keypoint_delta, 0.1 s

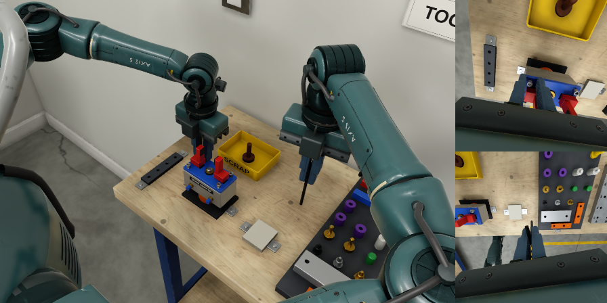R 148 484 448, -1 100 -2, 88 0 -47, 4. L -45 606 623, -1 100 0, 77 0 -64, 20. Base. Camera 707, 1 69 72, 100 -2 0

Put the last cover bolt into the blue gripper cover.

R500500500504499498496499502 L495486505 B500500500
